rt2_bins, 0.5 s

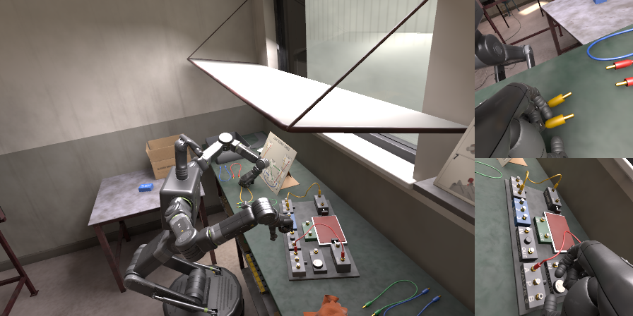R 516 -427 225, -2 2 -100, 63 77 0, 14, tips 17 26 106, 17 67 107, 6 44 74, -10 40 66, -21 39 60. L 367 371 -3, -10 32 -94, 96 27 -1, 14, tips 18 -27 106, 17 -68 108, 6 -43 74, -10 -40 66, -21 -39 60. Base. Camera 471 -1361 1025, -7 90 -42, 99 2 -13

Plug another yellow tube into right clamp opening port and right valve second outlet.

0 128 128 128 128 128 128 217 128 128 128 128 128 128 128 128 128 128 128 128 128 128 128 133 129 126 128 128 128 241 128 124 128 129 133 128 128 128 128 128 128 128 128 128 128 128 128 128
